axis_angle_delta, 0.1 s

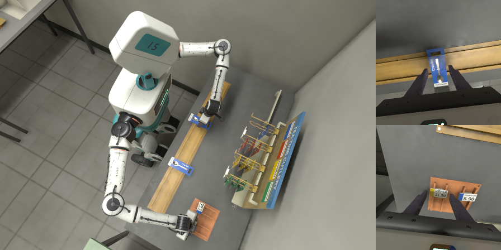R 501 -521 42, 25 -3 -97, 13 99 0, 74. L 357 74 40, -15 2 -99, -13 -99 0, 67. Base. Camera 385 -461 1311, -7 35 -93, 94 34 5

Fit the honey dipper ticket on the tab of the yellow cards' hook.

right position: 0.0 0.0 -1.4; rotation: 0.31 -0.92 0.22 0.1; gripper: 5.8
left position: 0.0 0.0 -1.4; rotation: 0.33 -0.94 0.00 0.5; gripper: 5.2
base: 0.0 0.0 0.0
